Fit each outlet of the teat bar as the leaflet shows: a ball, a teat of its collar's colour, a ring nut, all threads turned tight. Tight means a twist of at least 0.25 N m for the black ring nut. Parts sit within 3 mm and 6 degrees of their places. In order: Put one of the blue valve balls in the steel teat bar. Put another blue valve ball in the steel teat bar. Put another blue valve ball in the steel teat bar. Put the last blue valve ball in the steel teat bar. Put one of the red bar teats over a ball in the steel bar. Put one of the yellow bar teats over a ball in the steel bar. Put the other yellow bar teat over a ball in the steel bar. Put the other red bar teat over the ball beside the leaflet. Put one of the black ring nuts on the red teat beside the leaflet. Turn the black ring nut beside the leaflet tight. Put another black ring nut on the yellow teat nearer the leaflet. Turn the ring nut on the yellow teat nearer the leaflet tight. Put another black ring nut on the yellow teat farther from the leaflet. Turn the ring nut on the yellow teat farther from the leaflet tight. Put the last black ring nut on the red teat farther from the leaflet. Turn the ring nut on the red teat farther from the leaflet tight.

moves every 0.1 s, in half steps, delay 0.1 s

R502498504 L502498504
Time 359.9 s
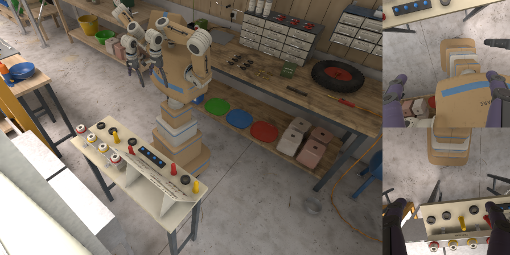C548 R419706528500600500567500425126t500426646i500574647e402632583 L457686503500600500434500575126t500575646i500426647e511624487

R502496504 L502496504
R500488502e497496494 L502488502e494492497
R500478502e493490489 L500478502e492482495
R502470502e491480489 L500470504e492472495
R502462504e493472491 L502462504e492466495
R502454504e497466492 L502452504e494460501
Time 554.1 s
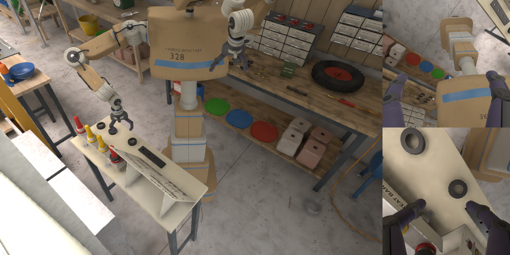C548 R407754464500600500598500522066t500458646i500541646e368650482 L542637454499596527400500495126t500575646i500426647e575566485

R538560506
R522548504
R512534503500498500500
R506520503
hold
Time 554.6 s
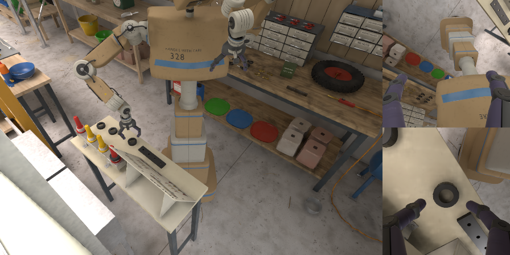C548 R413766465500600501597500523066t500458646i500541646e374659479 L541637454499596527400500495126t500575646i500426647e575566485

R502498502498500500500
hold
hold
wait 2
R500498502
hold
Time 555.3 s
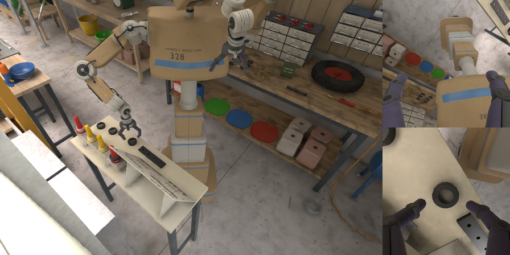C548 R413766465500600500597500523066t500458646i500541646e374659479 L541637454499596527400500495126t500575646i500426647e575566485

hold
hold
R502508502
R502522502
R502530502
R502532500
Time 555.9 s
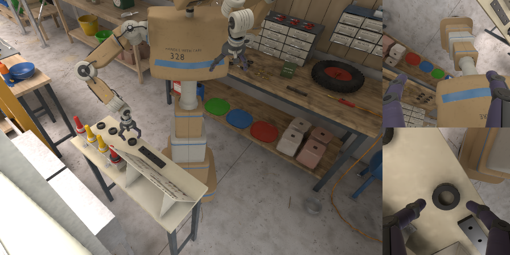C548 R412770465500600500597500523066t500458646i500541646e375661479 L541637454499596527400500495126t500575646i500426647e575566485

R502524502
R502514502
R502504502
hold
hold
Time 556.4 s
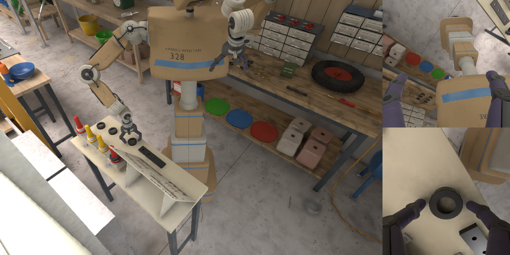C548 R412775465500600500597500523066t500458646i500541646e377664479 L541637454499596527400500495126t500575646i500426647e575566485

Rt500510500i500495500
hold
Rt500505500i500495500
Rt500503500i500495500
Rt500501500i500499500
R502494502500496500500t500510498i500487498
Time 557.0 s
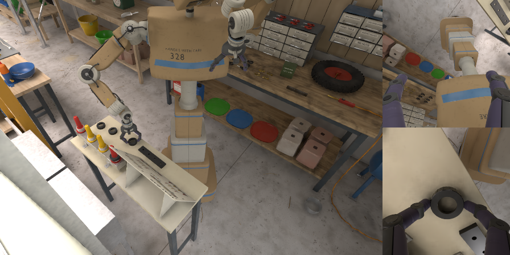C548 R412775465500600500597500523053t500466646i500536647e377664479 L541637454499596527400500495126t500575646i500426647e575566485

R502484502500476500500t500519495i500473493
R500468502500454500500t500523493i500467490
R498440498500436500500t500520494i500471491
R492416495500426500500t500519495i500473493
R483404486500422500500t500516496i500476494e472434495
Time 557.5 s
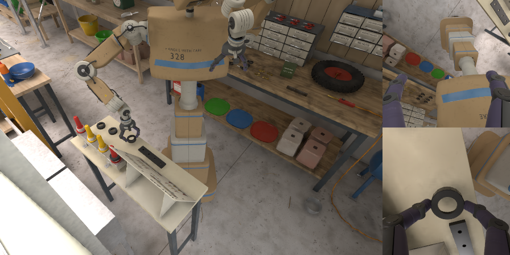C548 R412766464500600500583500557049t500469646i500535646e374659478 L541637454499596527400500495126t500575646i500426647e575566485

R474398479500418500500t500515497i500478495
R463404472502420502500t500514497i500479495
R456408465502420502500i500480496
R448412456502420500500t500513497i500481496
R445418454500420500500
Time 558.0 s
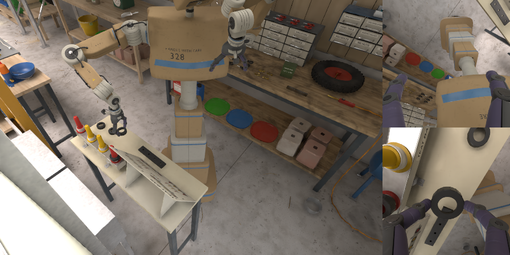C548 R403741457500600500523500597049t500469646i500535646e366642481 L541637454499596527400501495126t500575646i500426647e575566485

R441422451500420500500t500512497i500482496
R441428451500420502500
R441438451500420502500
R445452454500420502500
R456478461500420502500
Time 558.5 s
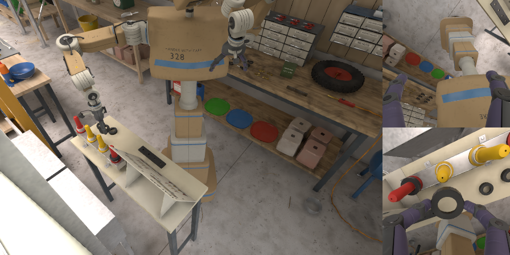C548 R386723443501600500451500587049t500469646i500535646e363632486 L541637454499596527400500495126t500575646i500426647e575566485

R467504472500420502500
R481516486500436502500e508498483
R494516497500454500500
R502506502500474500500
R504500504
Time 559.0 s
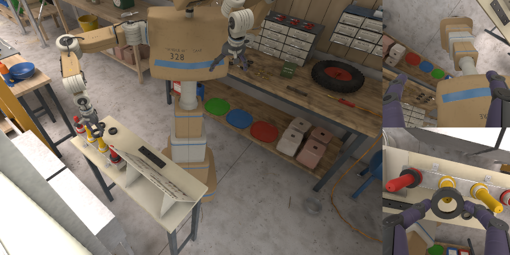C548 R380725437500600501411500546049t500469646i500535646e364631482 L541637454499596527400500495126t500575646i500426647e575566485

hold
hold
R502508504498500502500
R501520508
R501540506
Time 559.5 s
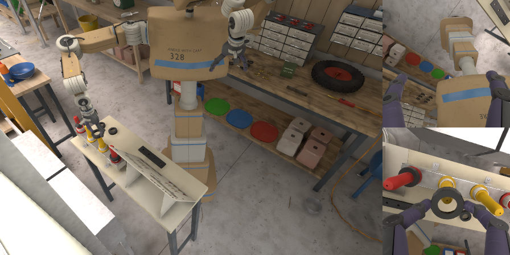C548 R380727438500600500411500545049t500469646i500535646e364632482 L541637454499596527400500495126t500575646i500426647e575566485

R504556504
R504564502
R502558502
R502550504
R502540502
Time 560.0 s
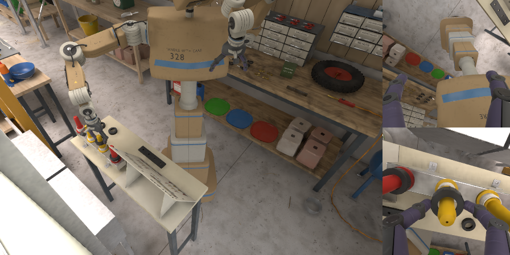C548 R380744438500600500411500545049t500469646i500535646e367639478 L541637454499596527400500495126t500575646i500426647e575566485

R502532502
R502524502
R504514502
R502508504
hold
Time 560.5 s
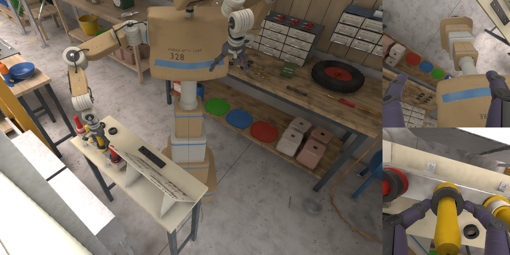C548 R380750438500600500411500545049t500468646i500535646e369642477 L541637454499596527400500495126t500575646i500426647e575566485

hold
hold
hold
R502498504500546500500
R502498504500592500500
R500498504500612500500
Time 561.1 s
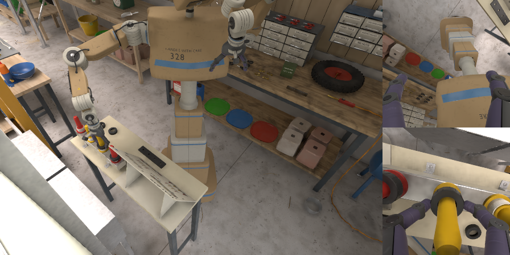C548 R380750438500600500417500555049t500468646i500534646e369643477 L541637454499596527400500495126t500575646i500426647e575566485

R500498504500612500500
R501498506500614500500
R501498506500612500500
R501498506500614500500e502506498
R501498506500614500500t500514497i500482496
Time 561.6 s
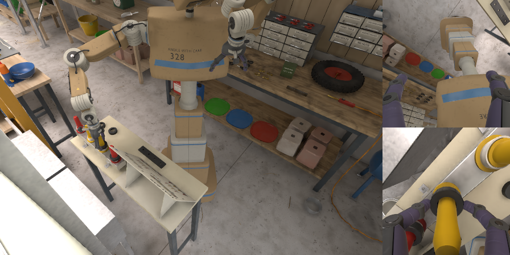C548 R380750438500600499504501600049t500468646i500534646e368646479 L541637454499596527400500495126t500575646i500426647e575566485

R501498506502610500500
R501498506502614500500
R503498506500612500500
R503498506500610500500
R504498504500612498500
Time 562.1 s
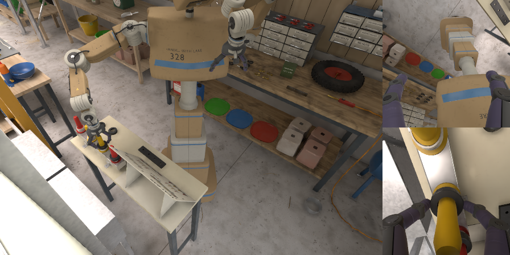C548 R379750438499600500588501547049t500468646i500534646e368648480 L541637454499596527400500495126t500575646i500426647e575566485

R504498504500612498500
R504498504500610500500
R504498504500610500500
R504498504500612500500e504506496
R504498502500612500500
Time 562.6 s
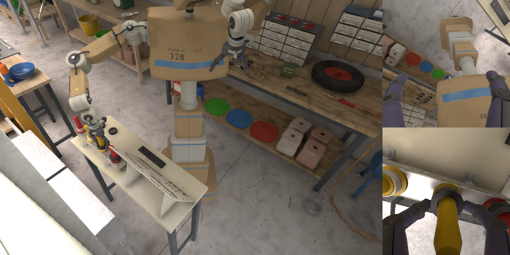C548 R379751438500600500580500440049t500468646i500534646e368650482 L541637454499596527400500495126t500575646i500426647e575566485

R504498502500612500500
R504498502500612498500
R502498502498612500500
R502498502498612500500
R502498502500612500500
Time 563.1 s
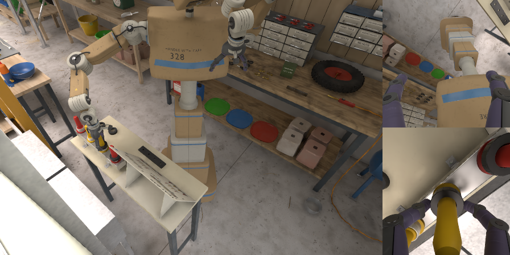C548 R379751438500600500500500400049t500468646i500534646e369652483 L541637454499596527400500495126t500575646i500426647e575566485

R502498502500606500500
R502498502500566500500
hold
hold
R502498502498500502500
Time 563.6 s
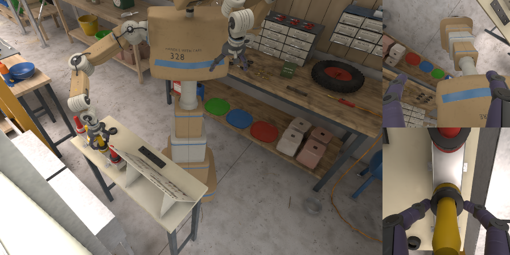C548 R380751438501600500435501424049t500468646i500534646e369655484 L541637454499596527400500495126t500575646i500426647e575566485

hold
R500498502500500500500
hold
hold
Rt500511498i500486498
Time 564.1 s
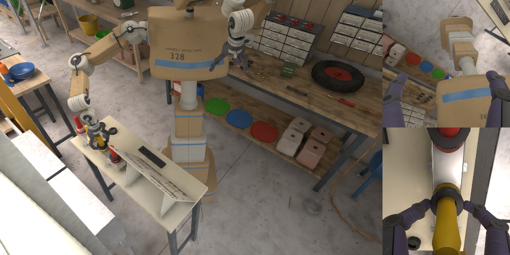C548 R380751438501600500435500424049t500468646i500534646e369655484 L542637454499596527400500495126t500575646i500426647e575566485

Rt500504499i500495499
R502498502500494502500t500499500i500501500
R502498502500482502500t500497500i500503500
R502498502500446500500t500496500i500504500
R502496502500410500500e499488490
R502494502500392500500t500497500i500501500
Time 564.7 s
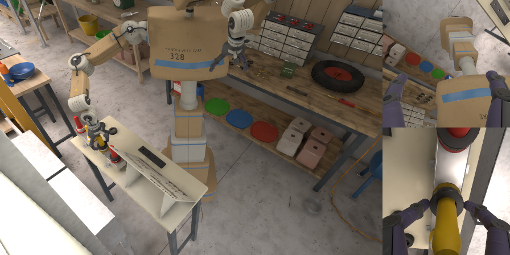C548 R379751438500600500450500413056t500464646i500537646e369654483 L541637454499596527400501495126t500575646i500426647e575566485

R504494502500388500500t500498500
R502496502500390500500
R502496502500388500500
R502496502500390500500
R502496502500388500500
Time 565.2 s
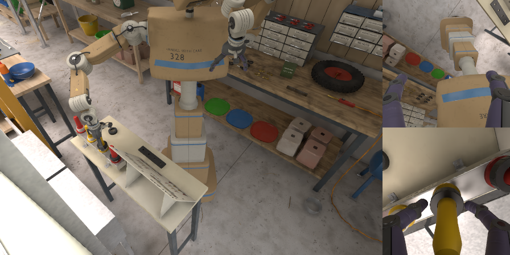C548 R379751438500600500548500412060t500461646i500538646e369651482 L541637454499596527400500495126t500575646i500426647e575566485

R502496502500390500500
R504496502500390500500
R504498502500388500500e503488488
R502498502500386500500
R502496502500386500500
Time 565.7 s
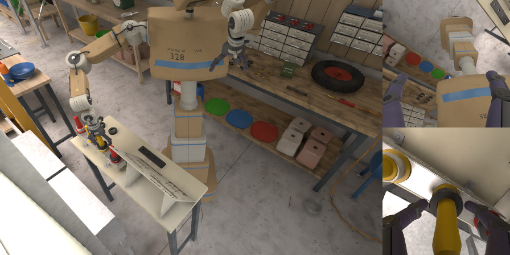C548 R380751438500600500600500495060t500461646i500538646e369649480 L541637454499596527400501495126t500575646i500426647e575566485

R502496502500388500500
R502496502500388500500
R502496502500388500500
R502496504500388500500
R502496502498390500500
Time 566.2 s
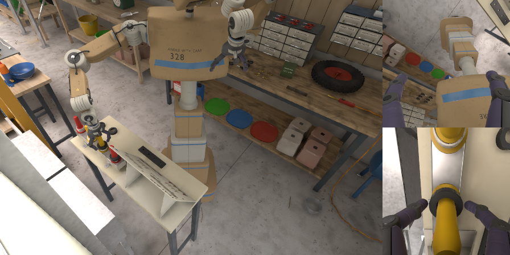C548 R379751438500600501555500584060t500461646i500538646e369647479 L541637454499596527400500495126t500575646i500426647e575566485

R502496502498388500500
R504496502500388500500e506488485
R504496502500390500500
R502496502500390500500
R502496504500390500500
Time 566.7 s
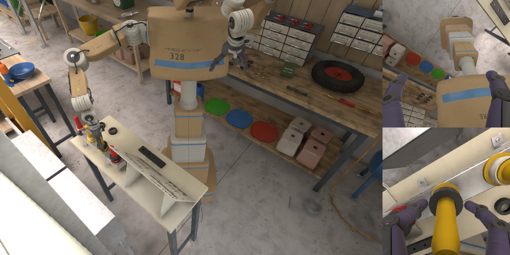C548 R380751438500600500448500585060t500461646i500538646e369644477 L541637454499596527400500495126t500575646i500426647e575566485

R502496504500394500500
R502496502498436500500
R502498502500478500500
R502496502500496500500
R502496502
